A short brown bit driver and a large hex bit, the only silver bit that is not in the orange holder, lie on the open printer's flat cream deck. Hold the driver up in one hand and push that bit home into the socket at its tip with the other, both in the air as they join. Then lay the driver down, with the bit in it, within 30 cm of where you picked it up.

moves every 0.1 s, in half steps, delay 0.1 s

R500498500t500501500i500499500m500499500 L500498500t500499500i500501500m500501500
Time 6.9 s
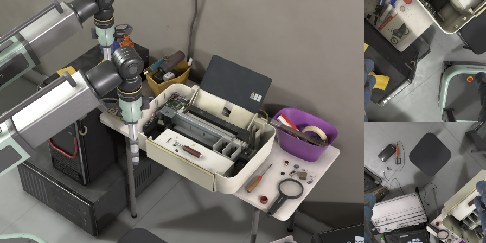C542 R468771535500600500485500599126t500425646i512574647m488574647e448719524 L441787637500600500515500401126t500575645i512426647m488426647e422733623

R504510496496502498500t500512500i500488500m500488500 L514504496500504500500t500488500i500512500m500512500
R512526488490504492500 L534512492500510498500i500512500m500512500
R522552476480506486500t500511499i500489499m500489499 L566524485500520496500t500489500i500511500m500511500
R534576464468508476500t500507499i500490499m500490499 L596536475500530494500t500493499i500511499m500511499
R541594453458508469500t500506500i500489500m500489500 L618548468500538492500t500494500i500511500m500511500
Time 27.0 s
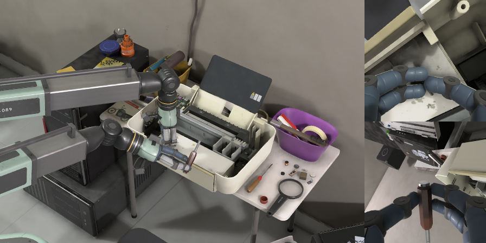C542 R503820558590542487490547588011t500485644i512513646m488514646e430790550 L487848612496600491472508596000t500507629i512495630m488494630e466784608

Lt500497498i500504498m500503498
Lt500496498
Li500504498m500503499
Lt500498499i500502499
Lt500500501m500500501
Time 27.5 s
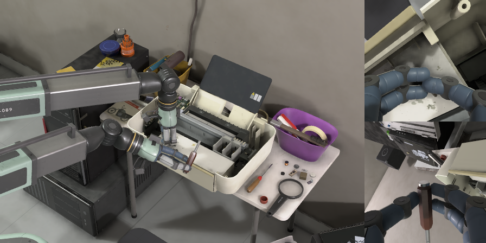C542 R503821558590542487490547588011t500485644i512513646m488514646e430790550 L487849612496600491472508596000t500505628i512497630m488496629e466784608

L500500500i500501500
hold
hold
Lt500499500i500502499m500501500
hold
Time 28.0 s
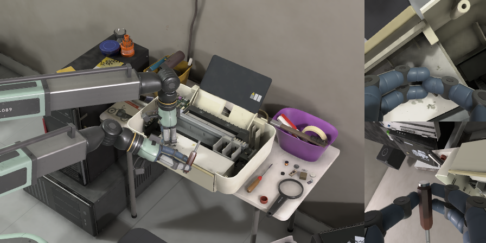C542 R503820558590542487490547588011t500485644i512513646m488514646e430790550 L487848612496600491472508596000t500505628i512497630m488497629e466784608

hold
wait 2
L500500498i500501499m500500501
L500498498t500503501i500497500m500496501
L500496498t500508501i500491500m500491501
L500492500t500510501i500490500m500489501
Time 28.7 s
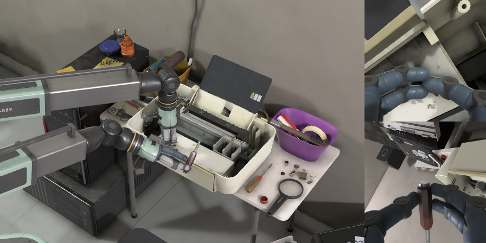C542 R503821558590542487490547588011t500485644i512513646m488514646e430790550 L487848612496600491472508596000t500506628i512496630m488496629e466784608

L502486502502498498500t500509501m500491501
L504478504506496498500t500507501
Rt500525488i500476488 L506470504510494496500t500502500m500499500
L508464506512492494500
L508464506512492494500t500498500
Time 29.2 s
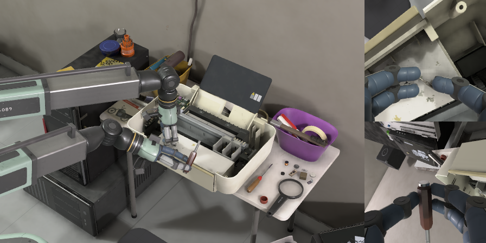C542 R503821558590542487490547588011t500485645i512513646m488513646e430790550 L487845612498600494470505595013t500517629i512487630m488486631e465782607

L506470506510494496500
L504480502
hold
hold
hold
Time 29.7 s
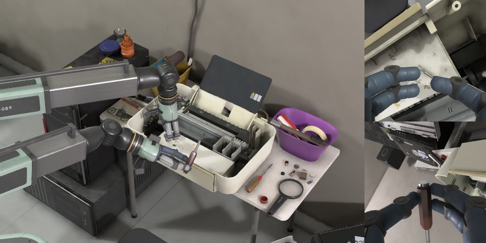C542 R503821558590542487490547588011t500485645i512513646m488513646e430790550 L488841613500600499467501594011t500515629i512486630m488486630e465778605

hold
L498502498502490500500
L496508496502482500500
L496518494502474500500
L496526494502474500500
L498530496502480500500
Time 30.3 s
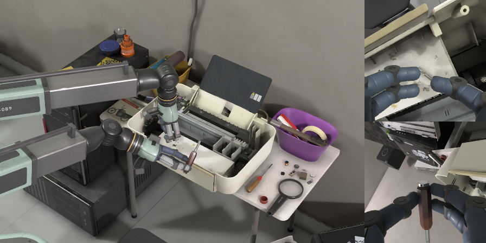C542 R503821558590542487490547588011t500485645i512513646m488513646e430790550 L488843613500600500459500591011t500515629i512486630m488486630e465779605

L498528498
L500522498
L500516500
L500510500
hold
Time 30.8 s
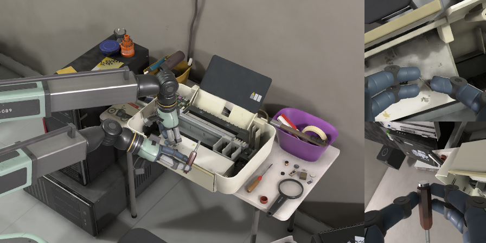C542 R503821558590542487490547588011t500485645i512513646m488513646e430790550 L488848612500600501453499588011t500515629i512486630m488486630e464783604

hold
hold
hold
L500500498
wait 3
L500500500
Li500499501
Lm500499501
hold
Lt500501501
hold
Lt500495501i500504501m500504501
Lt500495500m500505500
Lt500495500i500505500m500505500
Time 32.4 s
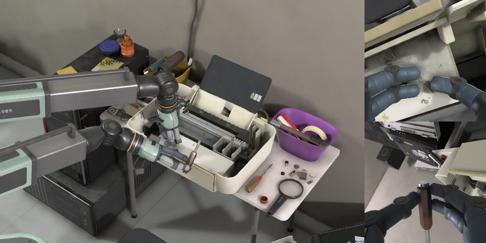C542 R503820558590542487490547588011t500485645i512513646m488513646e430790550 L488848613500600501453499588011t500514630i512487631m488487631e464784604

Lt500496500i500505500m500505500
Lt500497500i500505500m500505500
Lt500496500i500505500m500505500
Lt500500499i500501500m500501500
Lt500498498i500502499m500502499
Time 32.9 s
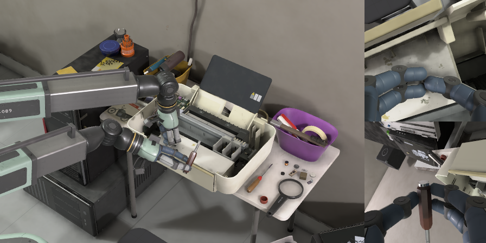C542 R503821558590542487490547588011t500485645i512513646m488513646e430790550 L488848613500600501453499588000t500507629i512494630m488494631e465784604

Lt500497497i500503498m500503498
Lt500496497m500504498
Lt500498499i500501499m500502499
Lm500501500
hold
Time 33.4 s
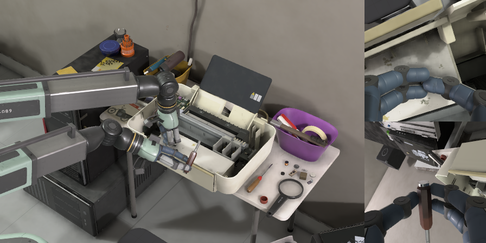C542 R503821558590542487490547588011t500485645i512513646m488513646e430790550 L488849613500600501453499588000t500506628i512497629m488496629e465784604

hold
L500492498
L500480498498498500500
L500456494496496498500
L504436486488490496500i500501500
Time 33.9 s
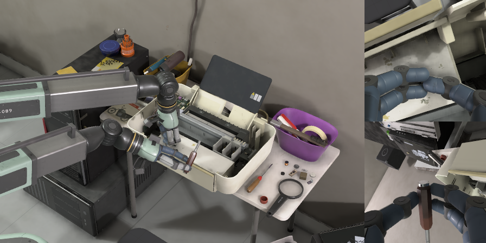C542 R503821558590542487490547588011t500485645i512513646m488513646e430790550 L488848612500600501452499588000t500506628i512496629m488496630e464783604

L513438462468474494500
R498498502 L521450438444458491500
R496498510504500500500 L529462422428444491500
R494500522508500500500 L535462418418440491500
R487500538512500500500 L541450423414438495500
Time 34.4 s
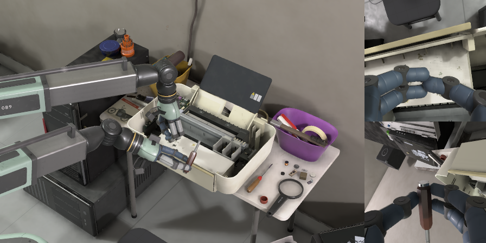C542 R503821559590542488490547588011t500485645i512513646m488513646e429790550 L491838604506597478438521575000t500506628i512496630m488496630e464777608

R483502550516498500500 L543438431410440497500
R479502560520498500500 L545422445408442501500m500502499
R477502564522498502500 L543410457406446503500
R475502566522498502500 L542396473404450505500
R475502566522498502500 L538384489402454505500
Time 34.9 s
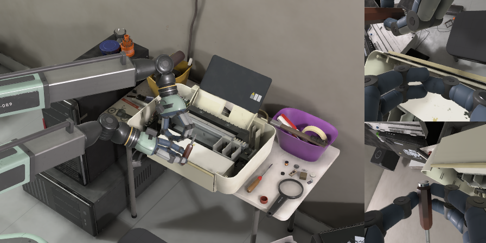C542 R500821568590543493490537592011t500485645i512513646m488513646e427790555 L499826590526571434417551523000t500506628i512496630m488496630e461780619

R473502566522498502500 L534376506404460505500
R473502564522500504500 L526378520408466505500
R473500560520500504500 L518392528418474503500
R475500554518500504500 L506416530430480503500
R479500544514500502500 L496454520448486501500
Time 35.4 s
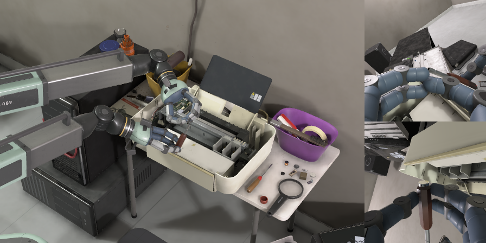C542 R495822581589546499488524596011t500485645i512513646m488513646e424789563 L506803590545524414416545469000t500506628i512496630m488496630e457785630

R484500536512498502500 L486488510468492500500
R490500522 L486506502484496500500
hold
hold
R498498500500500500500
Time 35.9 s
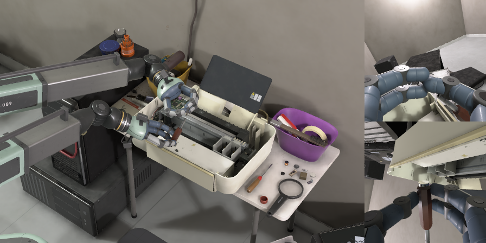C542 R492822588588547503488516598011t500485645i512513646m488513646e422789567 L505798593550504413418536455000t500506628i512496630m488496630e453791632

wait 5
L500498498
hold
hold
L502502498498500504500
L502504496496500508500
L502506496
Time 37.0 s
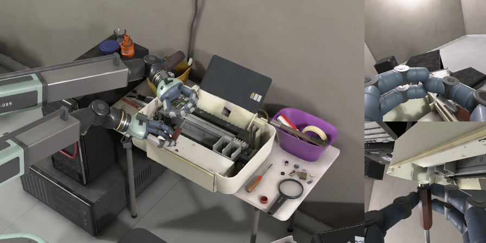C542 R491822588588547503488516598011t500485645i512513646m488513646e422789567 L505798592550503413418535454000t500506628i512496630m488496630e453791632

L498506496496500504500
L498506496
L496506498
L496506498
L496506498
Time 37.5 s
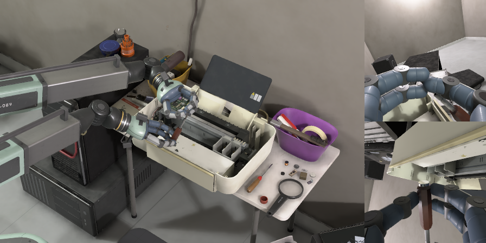C542 R491822588588547503488516598011t500485645i512513646m488513646e422789567 L505800592550503413417532454000t500506628i512496630m488496630e453793632

hold
hold
hold
hold
L498500498
L496504496
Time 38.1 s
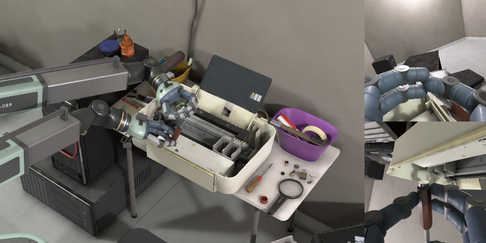C542 R491822588588547503488516598011t500485645i512513646m488513646e422789567 L504801592550503413417532454000t500506628i512496630m488496630e453794632

L496506496
L496506496
L496506498
L496506498
L496506498
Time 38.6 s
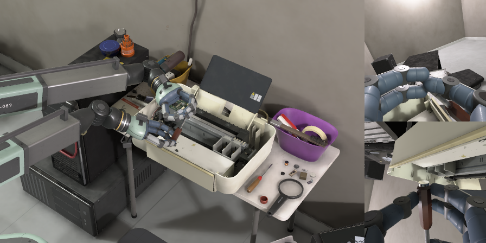C542 R491822588588547503488516598011t500485645i512513646m488513646e422789567 L503802591550503413417532454000t500506628i512496630m488496630e452795631

hold
hold
hold
L500498498
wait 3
Lt500499500
Lm500501500
Lt500501500i500499500m500499500
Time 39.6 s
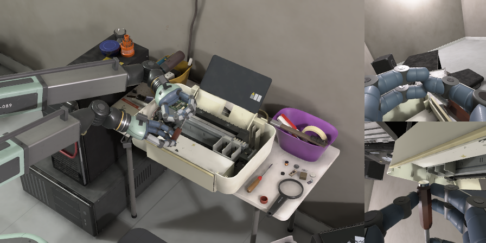C542 R491822588588547503488516598011t500485645i512513646m488513646e422789567 L503802591550503413417532454000t500506629i512496630m488495630e452795631

Lt500503500i500497500m500497500
Lt500506500i500495500m500495500
Lt500516500i500485500m500485500
L500498500t500521502i500484501m500481500
Lt500514502i500487501m500487501
Lt500505501i500493501
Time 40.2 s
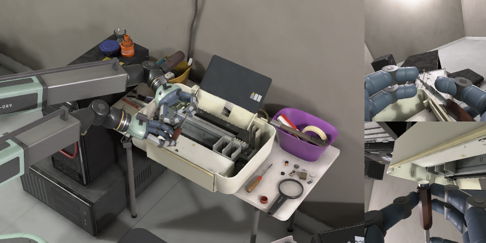C542 R492822588588547503488516598011t500485645i512513646m488513646e422789567 L503803591550503413417532454025t500523630i512482630m488480630e452795631

hold
hold
Li500499500
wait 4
L498500498
hold
hold
L500498498
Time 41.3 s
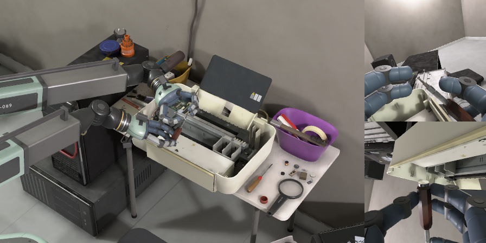C542 R491822588588547503488516598011t500485645i512513646m488513646e422789567 L503803591550503413417532454030t500525630i512477631m488477631e452796631

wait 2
L500498500
R512490494492496492500 L492494516504500502500
R526482486480490484500 L484488534508502506500
R548470473462482469500 L481484540526504520500
R567462461445476457500 L484482530549506541500
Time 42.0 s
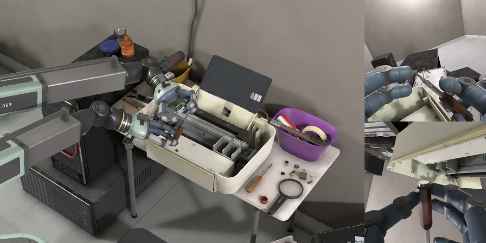C542 R494821587590543503486522596011t500485645i512513646m488513646e422789566 L502802594549506413417531455030t500525630i512477631m488477631e451794633

R573458459433472451500 L488480524569502555500
R566458465425468449500 L490480524581498561500
R548464483421466451500 L492482528587490563500
R530472504417462453500 L492488528589486561500
R506482532417458453500 L494496520591484559500
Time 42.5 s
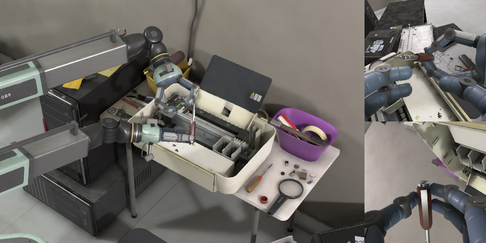C542 R506813581598515509483567572011t500485645i512513646m488513646e429796559 L499801599537559428407517466030t500525630i512477631m488477631e454768631

R487494554415456455500 L496506512591484557500
R471504568419456459500 L498514502587484555500
R463514569423460463500 L502516500581482551500
R463518561434466469500i500477489m500480490 L504512494569482541500
R467518552446472475500t500528485i500474487m500483491 L504510490556484531500m500501499
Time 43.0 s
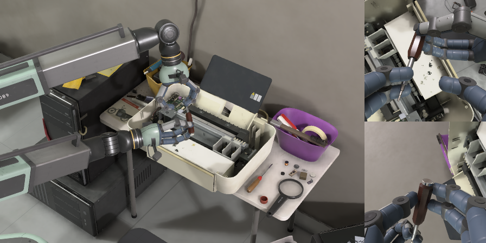C542 R504813591595500532493597522013t500483646i512517647m488509645e429804555 L498803604513597478408503461030t500525630i512479629m488475631e465748611

R477512538462480483500t500528486i500468484m500488494 L504508486538490521500i500497502
Ri500464482m500490495 Li500497502m500507497
Rt500526487i500461480m500492496 Lm500511497
R498504512492496500500i500463481m500495498 Li500497502m500514496
R502502508t500522490i500462481m500495498 Lm500516495
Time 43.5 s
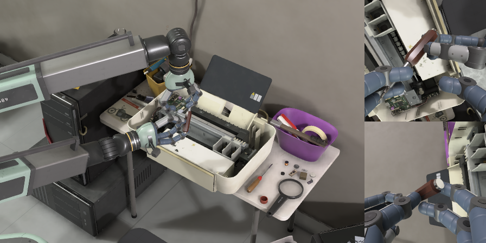C542 R500814596591497542502600504008t500486644i512524650m488498640e427807554 L498805604502600498411501454035t500525630i512478630m488467633e473747598

Rt500523488i500469486 Lm500516494
Rt500517490i500490496m500490496 Lm500505498
Rt500493505i500510507m500509506 Li500501499m500497501
Rt500495505i500505506m500506506 Lm500495502
Rt500497504i500503504m500504505 Lm500495502
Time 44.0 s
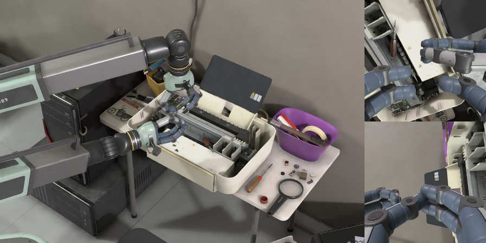C542 R500815597591498542501600502000t500494643i512504644m488502643e428807554 L498805603502600499410501456029t500524630i512476631m488481629e473747597

Rt500502501i500498501m500500502
R504496498496500498500t500487500i500514500m500515500 L502498504
R514494492486498496500t500474500i500522500m500522500 L506498512500502496500
R526492488476496494500t500467500i500536500m500535500 L512498522502504492500
R536490483466496490500t500474500i500527500m500527500 L516498534502506488500
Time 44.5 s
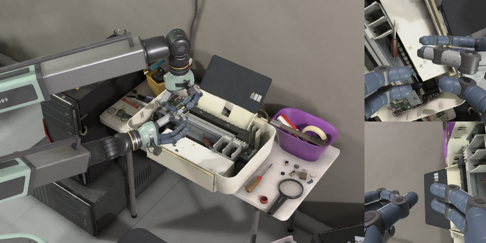C542 R501814596590499543502600498026t500476646i512519647m488520647e428807554 L499805604503600499410502456030t500525630i512477631m488477630e473747597

R542490481458494487500 L521502542502508486500
R550490477450494485500 L525506548502508484500
R554490475444492485500t500498500i500503500 L527514546504510484500
R558492471440490483500 L529522538504512482500
R560494471436488481500i500501500 L532532528506514482500
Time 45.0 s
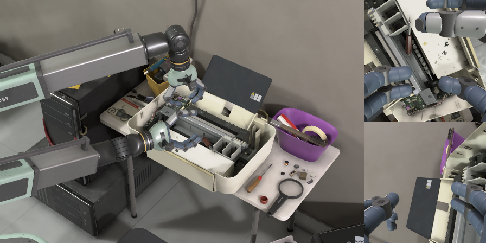C542 R510813593589505546511594469068t500456646i512542647m488542647e436803550 L503806612512599500409511461030t500525630i512477631m488477630e472748603

R560500471432486481500 L530538520506514482500
R558504475430484481500 L530544510506514484500
R554508477428480481500 L528548504506514484500
R552514481426478481500 L528550500506516484500
R546522485424476481500 L526550496506516484500
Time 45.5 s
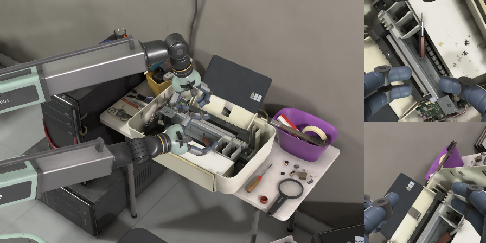C542 R521814588585516550527569433069t500456646i512542647m488542647e448798544 L509815615523597502407523471030t500525630i512477631m488477630e472756606

R540528489426472481500 L522552494508516484500
R534532494426470481500 L520552490508516484500
R528536496430468483500 L518550488508516484500
R522540502432466483500 L516546486508514486500
R518542504436464485500 L512540486506512488500
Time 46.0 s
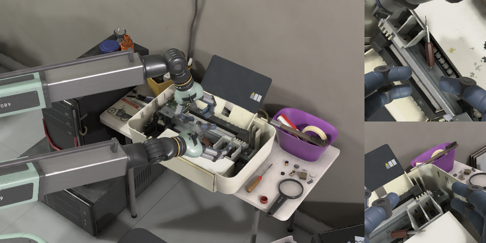C542 R528821586578532554548526416069t500456646i512542647m488542647e459796541 L514825614534594504408534482030t500525630i512477631m488477630e470766604

R514542506440464485500 L508532488506510490500
R510540506444466487500 L506522490
R506538506450468489500 L502512494502504496500
R506534506456472491500
R504528504462474491500 L500500498
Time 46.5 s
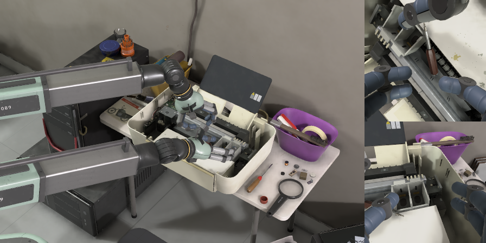C542 R531829588569547556567489426069t500456646i512542647m488542647e466795542 L516830612538592505409539488030t500525630i512477631m488477630e468773602

R502520504472480494500
hold
R500504500492494498500
hold
hold
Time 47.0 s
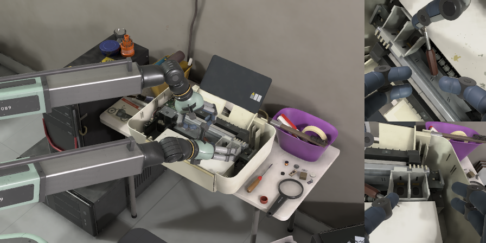C542 R531833588565553555573476436069t500456646i512542647m488542647e470796543 L516831612539592505409539488030t500525630i512477631m488477630e468773602

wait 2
Lt500505506i500494506m500494506
Lt500521515i500479515m500478515
Lt500537516i500461516m500461516
Lt500541510i500457510m500457510
Lt500528502i500470502m500470502
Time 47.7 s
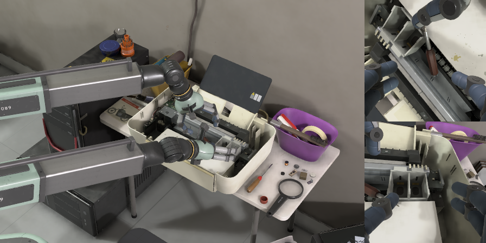C542 R531833588565553555574476437069t500456646i512542647m488542647e470796543 L516831612539592505409539488085t500551646i512449647m488449647e468773602

Lt500517498m500485499
Li500496499
hold
R500500500 Lt500496500i500505500m500506500
R500502500 Lt500488500i500511500m500512500
R502506502500500502500 Lt500488500i500511500
R504510504 Lt500490499i500510499m500510499
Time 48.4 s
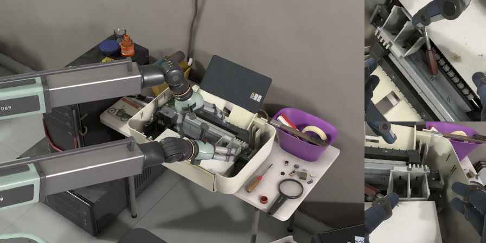C542 R531833588565553555574476437069t500456646i512542647m488542647e470796543 L516831612539592505409539488120t500570646i512432647m488433647e468773602

R504512504 Lt500493499i500510499m500510499
R504512504 Lt500494500i500510500m500511500
R502512504 Lt500495500i500511500m500512500
R504512504 Lt500494500i500512500m500512500
R502512504 Lt500493500i500511500m500512500
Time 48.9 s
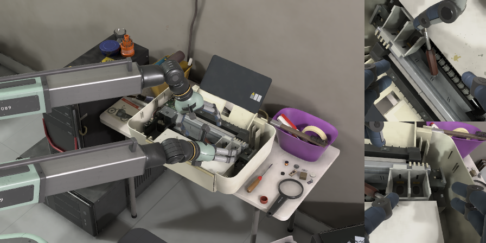C542 R532836589564553555574477437069t500456646i512542647m488542647e471798544 L516831612539592505409539488091t500557646i512448647m488449647e468773602

R502512504 Lt500492500i500512500m500512500
R500510502 Lt500491500i500512500m500512500
R500510500 Lt500491500i500512500m500512500
Lt500491500i500512500m500512500
R500506498 Lt500491500i500512500m500512500
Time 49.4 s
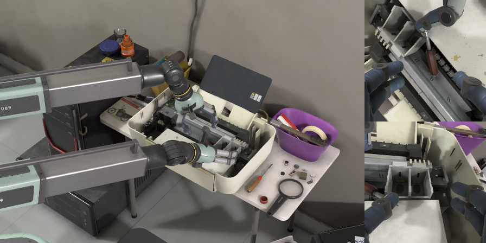C542 R532838590564553555574477437069t500456646i512542647m488542647e472800544 L516831612539592505409539488062t500545646i512466647m488466647e468773602

R500504500 Lt500488500i500505500m500505500
R500504500 Lt500488500i500506500m500505500
R500502500 Lt500488500i500503500
R500502498 Lt500499500
R500502498 Lt500496499i500505499m500505499
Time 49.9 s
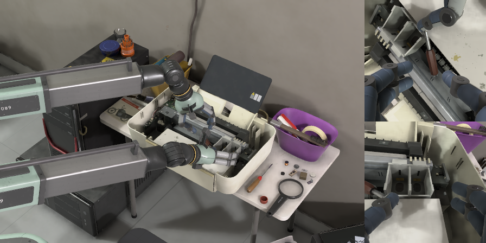C542 R532840590564553555574477437069t500456646i512542647m488542647e472801544 L516831612539592505409539488035t500529646i512477647m488477647e468773602

R502504498 Lt500498500i500501500m500501500
R502504498 Lt500494499i500503499m500503499
R502504498 L500498500t500497500i500498500m500498500
R500504498 Li500501500m500500499
R500504498 Lt500499501i500498501m500498501
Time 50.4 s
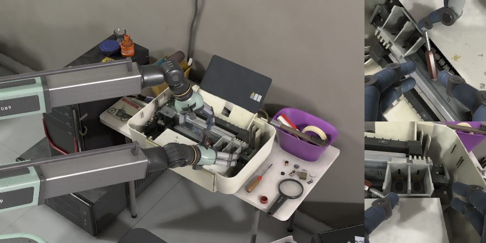C542 R533840590564553555574477437069t500456646i512542647m488542647e472802544 L516831612539592505409539488027t500524645i512480646m488480646e468773602

R500504498 Lt500499500i500499500
R502504498 Lt500499500
R502504500
R500504500
R500504500t500500499
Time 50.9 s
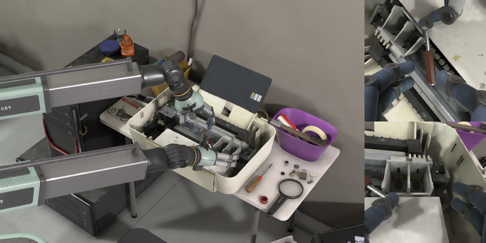C542 R533841589564553555574477437069t500457646i512542647m488542647e472802544 L516831612539592505409539488028t500523645i512478646m488478647e468773602

hold
Rt500499500
hold
hold
L502506500500498500500t500498500i500501500m500501499
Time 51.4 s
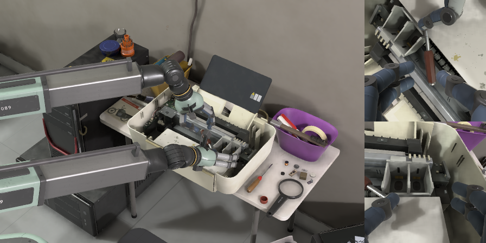C542 R533841589564553555574477436068t500457645i512542647m488542647e472803544 L516831612539592505409539488028t500523645i512478646m488478647e468773602

Rt500498500 L502516500500494500500t500497499i500502500m500503499
L504530502500490502500t500500501i500499500m500501500
L506540502498488502500t500497499i500502499m500503499
L508546502498488504500t500500501i500500501m500500501
L510546502498488502500i500501500
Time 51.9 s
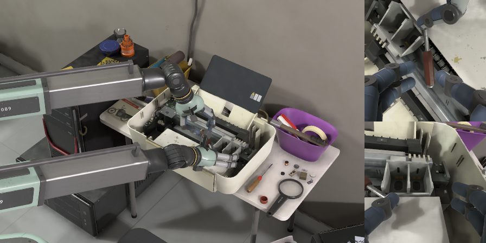C542 R533841589564553555574477436068t500457645i512542647m488542647e472803544 L516834613538592506409538485025t500522645i512479646m488480646e469776601

Rt500498501 L510538502t500501500
L510532502
L508526502
L508520502m500500499
L506516502
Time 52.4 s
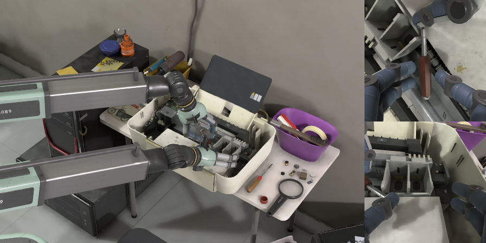C542 R533841589564553555574477436068t500457646i512542647m488542647e472803544 L518842613537593507410537480025t500521645i512480646m488480647e472782601

Rt500498500 L506512500
L504510500
hold
L502504500
hold
